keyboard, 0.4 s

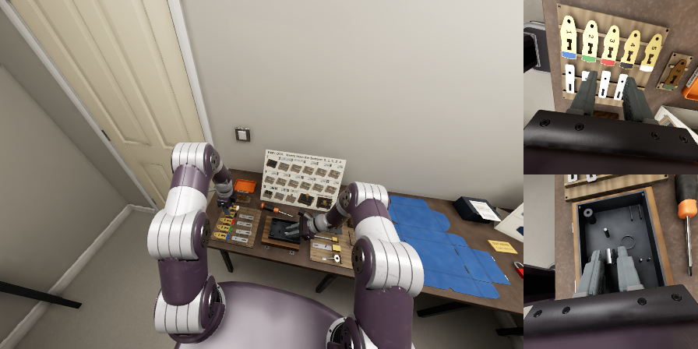R 133 783 398, -69 71 13, 19 1 98, 22. L -158 712 482, 0 100 0, 20 0 98, 38. Base. Camera 1743, 0 70 71, 100 0 0

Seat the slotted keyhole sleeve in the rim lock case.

R> a1 f2 s1 x22
